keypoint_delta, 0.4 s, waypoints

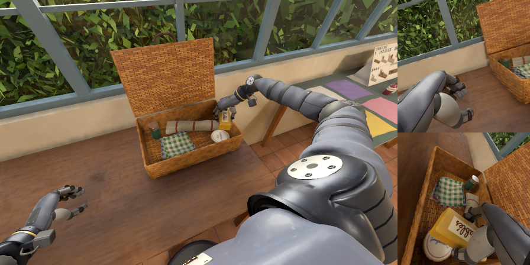R 127 524 564, 0 100 0, -100 0 7, 49, tips 15 12 124, 23 76 125, 6 76 125, -10 43 56, -22 42 51. L -381 509 167, 21 85 48, 47 34 -81, 30, tips 15 -24 124, 21 -70 126, 4 -69 125, -13 -70 122, -27 -72 109. Base. Head -35 48. Camera 701, 0 74 67, 100 0 0

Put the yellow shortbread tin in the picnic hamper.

R401553493480501524517501476t502531494i499486497m499485496r500500500l500500500 L500500500502501496498498503t500500500i500500500m500500500r500500500l500500500 B500500500 E501500
